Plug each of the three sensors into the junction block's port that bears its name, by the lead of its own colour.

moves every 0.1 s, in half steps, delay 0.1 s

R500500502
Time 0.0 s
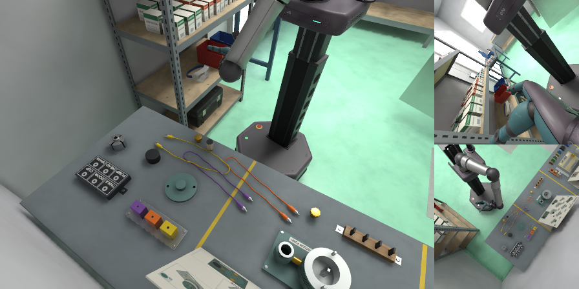C551 R509622476445512583581530550096t515488623i521606624m504606625r487607622l472604602e555534429

Rm500498500
Ri498500500m500481499r500489501l500498501
Ri496500500m500456485r500458494l502476507
Ri495500500m502445462r502437467l506446496
Rm502459456r503449447l507439468
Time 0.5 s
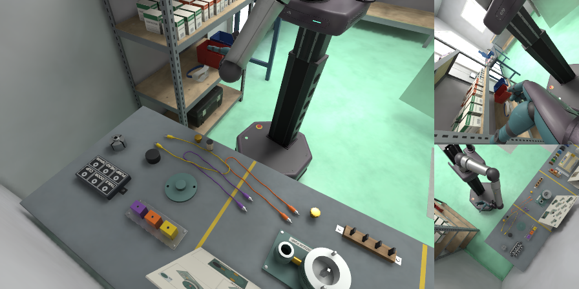C551 R509622476445512583581530550086t515488623i518605624m504572617r487577620l473589608e554534429

Ri498500500m502482469r502476457l505461455
Rl501489465
Rm500499494l500501484
Rm500500495r500500498l500501494
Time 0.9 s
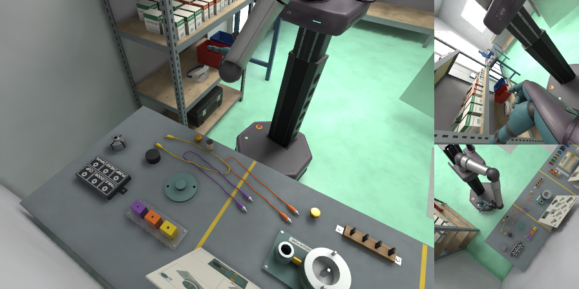C551 R509622476445512583581530550072t515488623i516605624m506544579r490539571l478538564e554534429

Rr500501496l501500497 B502499503
Rr500501496 B509496510
Rr500500498 B519491520
R498500502r500501499 B529486530
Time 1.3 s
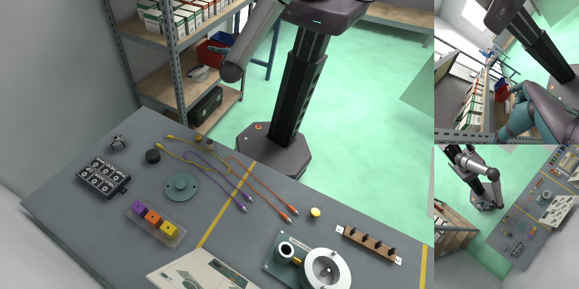C551 R508622473443512582580530551072t515488623i516605624m506544574r490540567l479539560e554534428

B538483539
B546480548
Rr500500499 B553477555
B558475561
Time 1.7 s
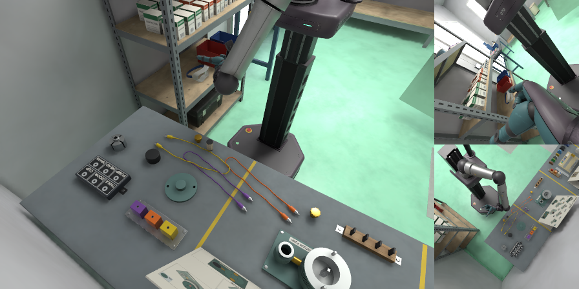C551 R497622455434512574574530561072t515488623i516605624m506544574r490540567l479539560e549534417

R498500502 B562474565
B565473568
B566473569
B566473569
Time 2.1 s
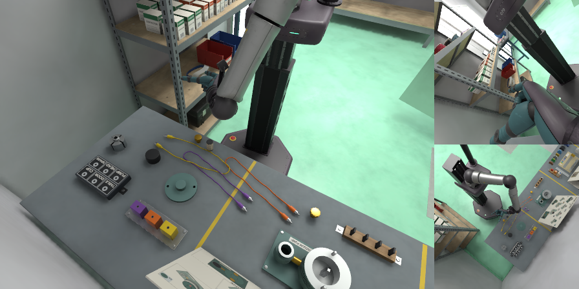C551 R484622424421512561561530573072t515488623i516605624m506544574r490540566l479539560e542534397

B564473567
B561474564
B556476559
B550479553
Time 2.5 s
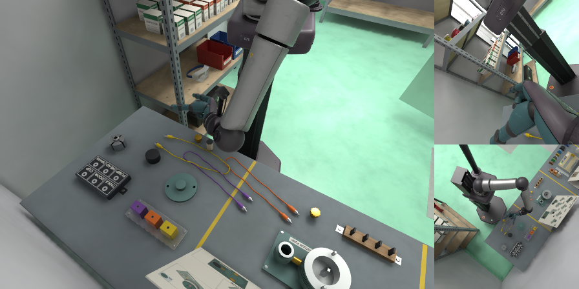C551 R477622390411512545546529584072t515488623i516605624m506544574r490540566l479539560e540534374

B542482545
B533485536
B524488526
B515492516
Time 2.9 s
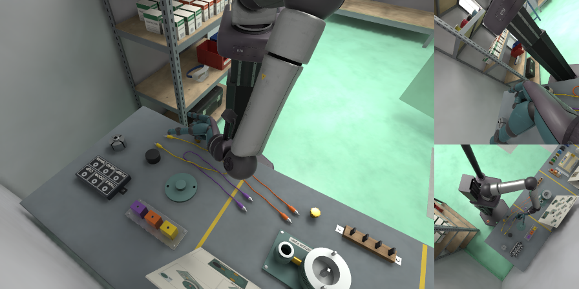C551 R477622368407512534536529589072t515488623i516605624m506544574r490540566l479539560e541534359

B507497507
hold
hold
hold
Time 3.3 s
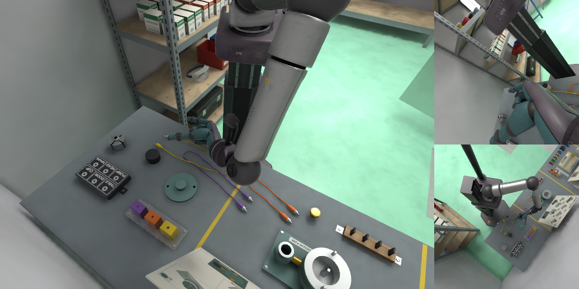C551 R477622365406512532534530589072t515488623i516605624m506544574r490540566l479539560e542534355

hold
hold
hold
hold
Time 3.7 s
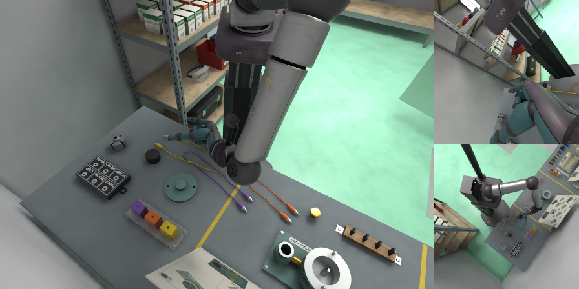C551 R477622364406512532534530589072t515488623i516605624m506544574r490540566l479539560e542534356

R470512498490496503500t500506502i500494502
R436524490482492507500t500512501i500489501
R399538484469486512500i500488501
R375542478463482514500t500511499i500489496
R361540475459478513500t500509495i500488489
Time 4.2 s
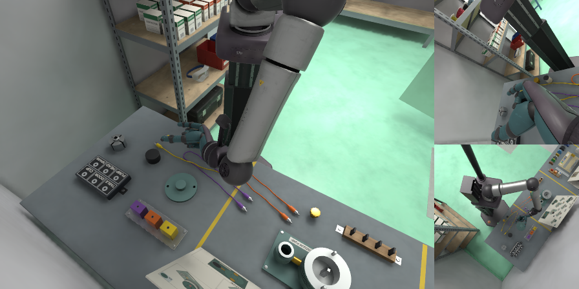C551 R469625363405511527530538588056t515498625i516594626m506544574r490540566l479539560e539536355

R351538473457474513500t500511489i500487483
R348532470455472511500t501511484i501489487
R346528468455468509500t501510487i501490493
R346522466456466505500t501512492i501490498e460528496
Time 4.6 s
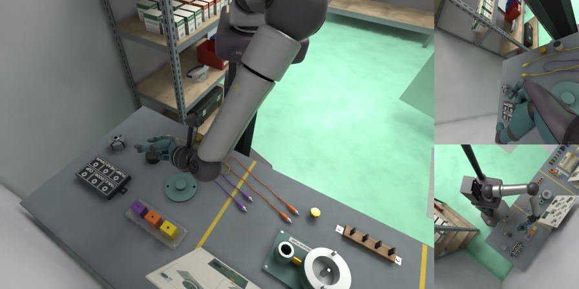C551 R445632357401508513515560579034t516512614i516578610m506544574r490540566l479539560e532540353

R348520466456464503500t501510497i501494499
R356516469458462497500t501511499i501495500
R367514472462462494500t500502499i500498499l500500499
R381514477467462488500t500504498i502491496m500500498r500500498l500501498
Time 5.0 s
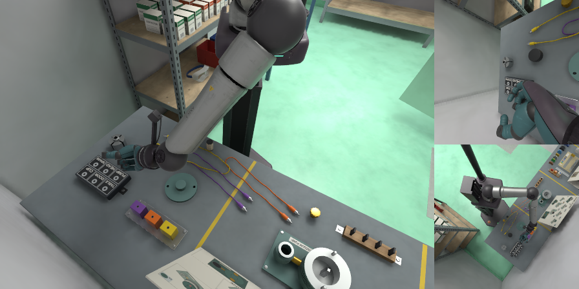C551 R420636351401506492499578563016t517525607i517569608m506544574r490540566l479539560e525546352

R395518481469462482500t500499500i500497500m501500500r501500500l500501500
R411522488473462476500t500502500m500500501r500500501l500500501
R426526497476464472500t500502500i500499501m500500501r500500501l500500501
R443532507480466467500t501512496i502489495m500500498r500500498l500500498
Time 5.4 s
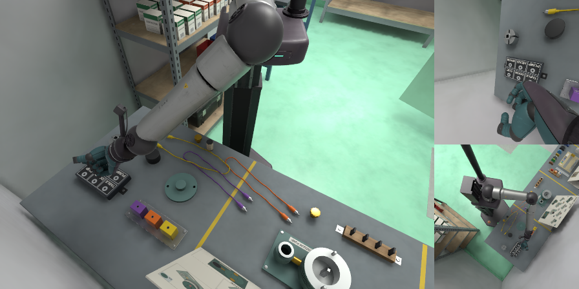C551 R402639346405511470495588547012t517527606i518564607m507543574r490540566l479539559e517550353

R457538515484470461500t500501501i500501501m500500501r500501500l501500500
R474546528491472457500i499504502m500500501r500500501
R488550539493476453500r500500501l500500501
R503554550497480448500
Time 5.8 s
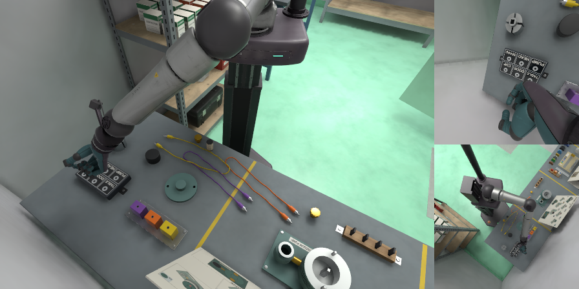C551 R394646347416525453506592538006t517531606i518562607m506543574r490540566l479539559e501547357

R516556559499484444500t500499500
R530558572506488442500
R543560585510492440500
R554560594516496439500
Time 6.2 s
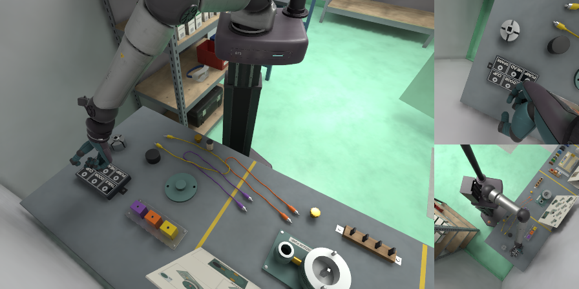C551 R395656355432548444530587539010t517529607i518565608m506543574r490540566l478539560e480539369

R560556600518500439500
R566550602520504441500
R568544604522508441500
R572536601524510443500
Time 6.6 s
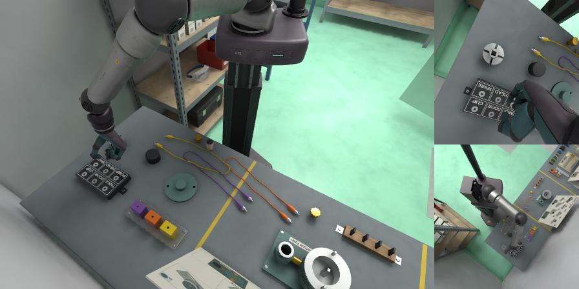C551 R405667371454573450557568547010t517529606i518565608m506543574r490540566l478539560e475546372

R572530601526514443500
R574522597525516445500
R572516595527518448500
R569510586527518450500
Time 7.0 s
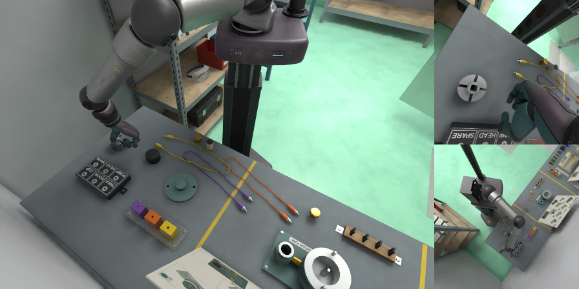C551 R418673388478590464578539549010t517529606i518565608m506543574r490540566l478539560e470553375

R563504578527516454500
R554500561522514461500
R543496547518512471500
R526498528511508483500
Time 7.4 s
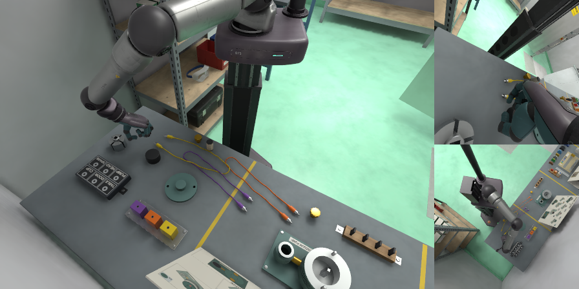C551 R429675402501598479589509545010t517529606i518565608m506543574r490540566l478539560e467561378

R513498515
hold
hold
hold
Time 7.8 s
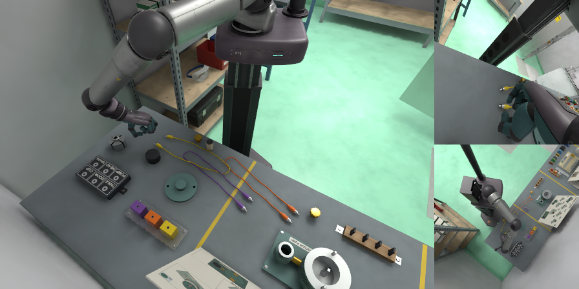C551 R433675406508598484591500542010t517529606i518565608m506543574r490540566l478539560e466563379

hold
hold
R504498502
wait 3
R514510497
R525524492
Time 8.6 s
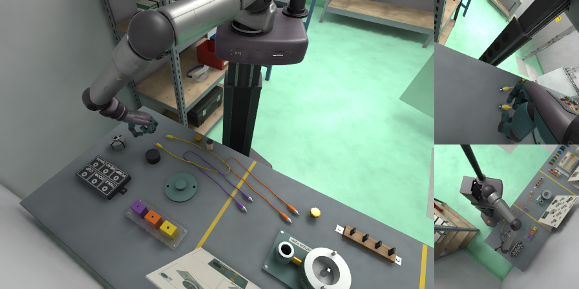C551 R433675406507598484591500542010t517529606i518565608m506543574r490540566l478539560e466563379

R535540486
R539546484
R537544486
R531538490
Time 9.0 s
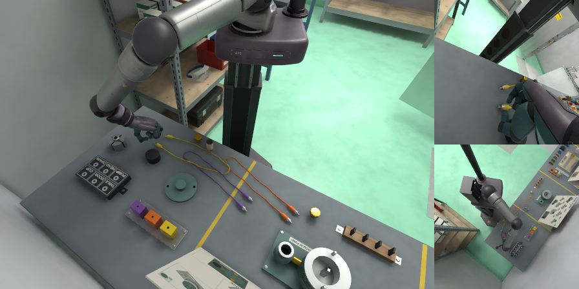C551 R438681404507598484591500542010t517529606i518565608m506543574r490540566l478539560e468566378

R518524493
hold
hold
hold
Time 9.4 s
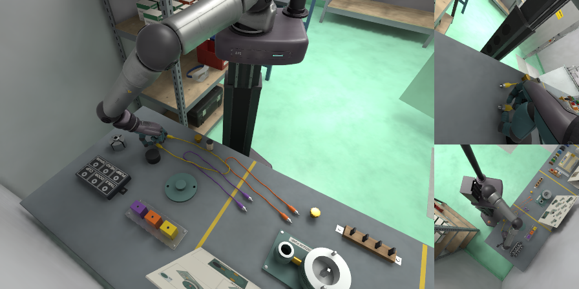C551 R441685402507598484591500542010t517529606i518565608m506543574r490540566l478539560e469569377

R502498502
hold
R502500502
R504504500
R506510498
R508512497
R508512497
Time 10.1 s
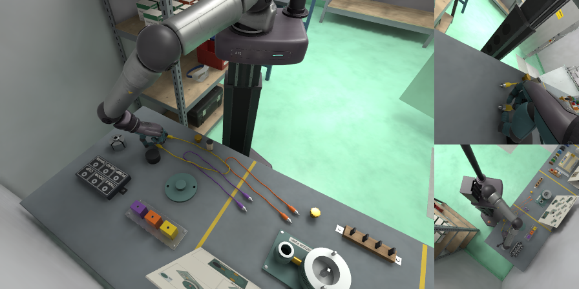C551 R442686402507598484591500542010t517529606i518565608m506543574r490540566l478539560e469569377

R510510497
R510510499
R510510497
R510510497
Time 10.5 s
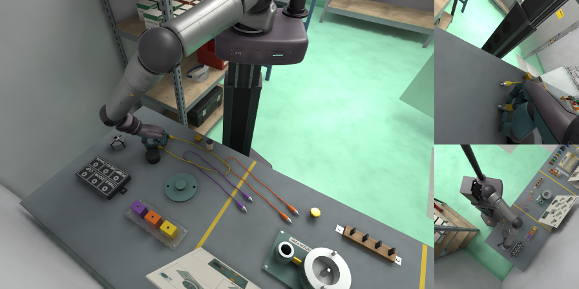C551 R443688401508598484591500542010t517529606i518565608m506543574r490540566l478539560e470571376

R510510497500500502500
R510510497
R502498502500500500500
hold
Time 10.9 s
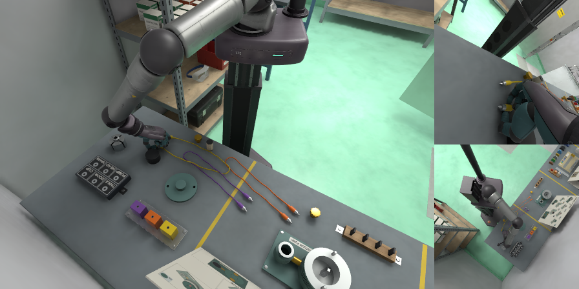C551 R444690401507599484591500542009t517529606i518563606m506543574r490540566l478539560e470571376

Ri499503502
hold
hold
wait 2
R500502500500500502500
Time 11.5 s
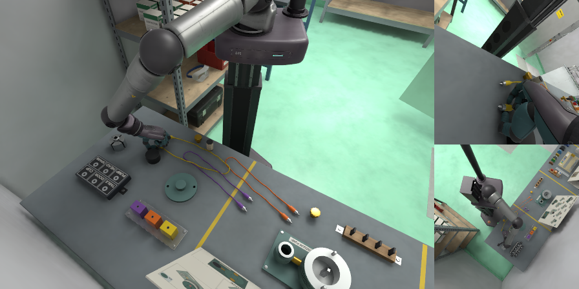C551 R444689401508598484591500542010t517529606i517565608m506543574r490540566l478539560e470571376

R500506500
R498508498
R498510498
R500498500
R500498500i499501502
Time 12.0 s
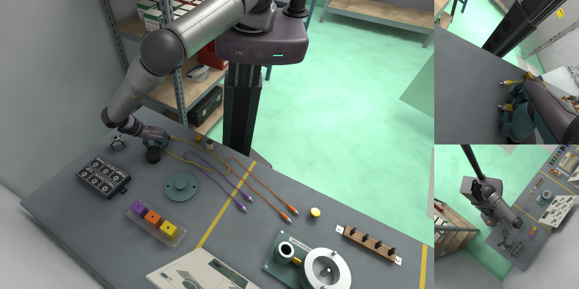C551 R444690401507599485591500542010t517529606i518566607m506543574r490540566l478539560e470572376

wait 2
Ri500500502
hold
Rt500505500i500495501
R500502498i500494500
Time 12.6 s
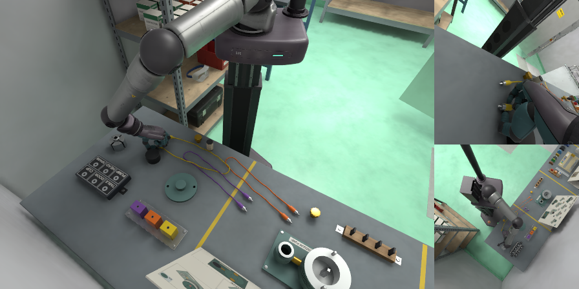C551 R444689401507599485591500542010t517529607i517566608m506543574r490540566l478539560e470571376

Ri501494500
Ri501494500
Rt501503497i501494497m500500499r500500499
Rt502512492i503487492m500500497r500500497l500500498
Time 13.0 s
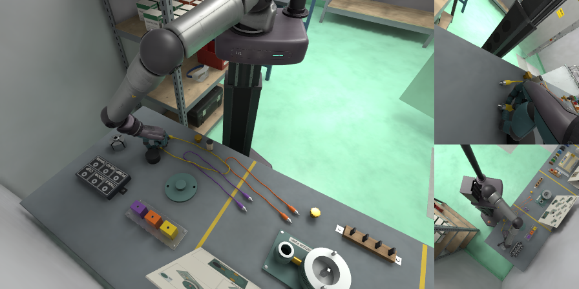C551 R444689401507599485591500542004t517533607i518560608m506543574r490540566l478539560e470571376

Rt503521486i504481486l501500497
Rt502520488m500500497r500500497
R500498504t502520490i502480487m500500497r500500497l501501497
R496496508502498500500t502517492i503481489m500500497r500500497
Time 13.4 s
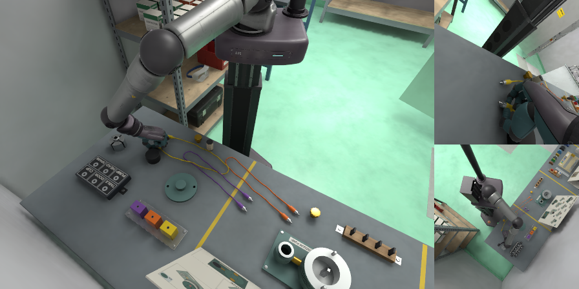C551 R443689400507599485591500542000t518537603i519558606m506543571r490540563l479539557e470571376

R487494515504496502500t501512495i502485492m500500497r500500497l500500498
R474496526510492505500t501508497i502488494m500500497r500500497l500500498
R464496536515488509500t501507497i502490494m500500497l500500498
R457498541517486511500i501489494m500500497r500501497l500501498
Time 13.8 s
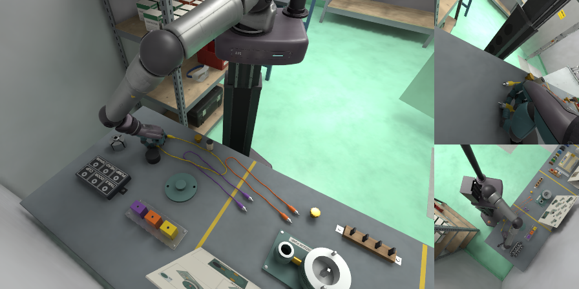C551 R441689403506599488590500544000t518536605i519558608m506544567r491540559l479540554e470572376

R459500540517486511500m500500497l500501498
R468502534515488509500
R479500523t501505498i501493496
R489500513506494502500t500501499i501498499m500500501r500500501l500500501
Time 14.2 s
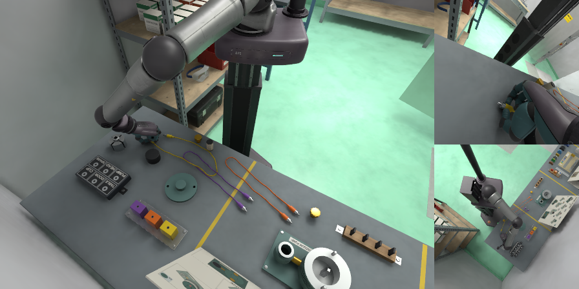C551 R434689410501600498586501551001t518535605i519558608m506544564r491541557l478541552e471575376

Rt500499500i501502500
Rt500497500i500504500
Rt499494501i499506500m500500502r500500501l500499501
Rt499493502i499506500m500500505r500499504l501498503
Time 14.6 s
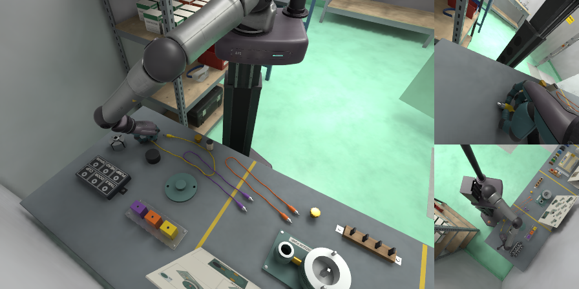C551 R433689411500600499585500553005t518533605i520561608m506544565r491541558l478541553e471577376

Rt499497501i498503500m500500506l500499502
Rm500500506r500499503l500500502
R502498500502498502500m500500505r499500502l500500502
R502498500508492506500r499500502
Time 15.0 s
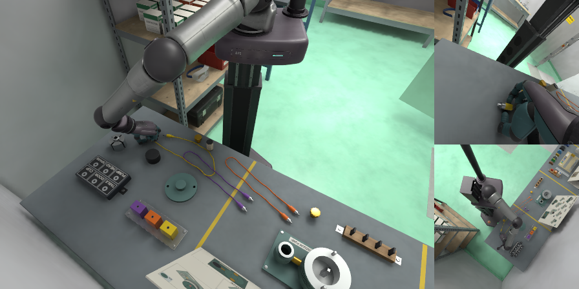C551 R433689411500600499585500553011t517528607i517566608m506543572r491540562l478540555e471577376

R504498498517484513500r500500502l500500502
R504500498525478518500r500500502l500500502
R506498498529472522500r500500502
R506500500530470526500l500500502
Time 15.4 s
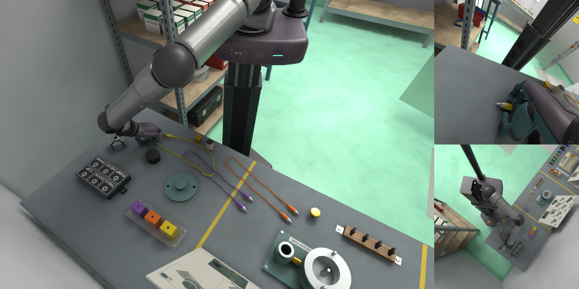C551 R433689411493599509580500560011t517529607i517566608m506543574r490540564l478540558e477578372

R506500498528468528500r500501502l501500501
R506500498528468530500
R506500498526470530500
R506500500524470530500
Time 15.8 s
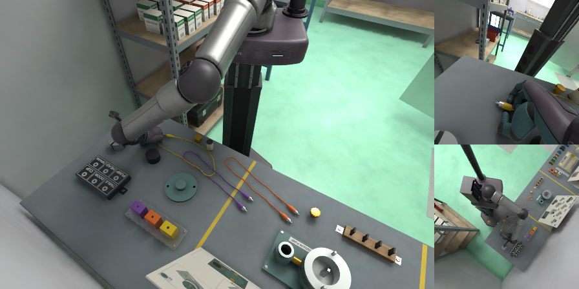C551 R433689411475594522567501574011t517529607i517566608m506543574r490540566l479540559e492583364

R504500500520474525500
R502498500515482517500
hold
hold
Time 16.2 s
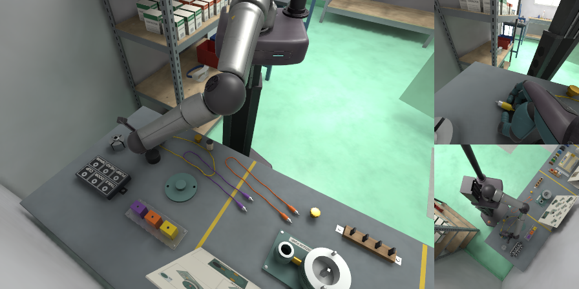C551 R433689411459587528557500582011t517529607i517566608m506543574r490540566l479540559e506589360

R500500502
hold
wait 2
R504502502500494500500
R506504504500488500500t500505500i500494500
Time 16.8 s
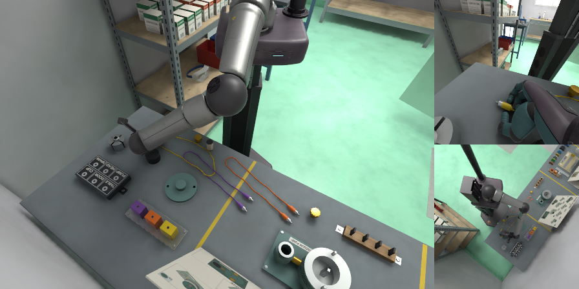C551 R433689411459587528556500583011t517529607i517566608m506543574r490540566l479540559e507590360

R506504504500486500500
Ri501494500
Ri501494500
Rt500501500i501495500
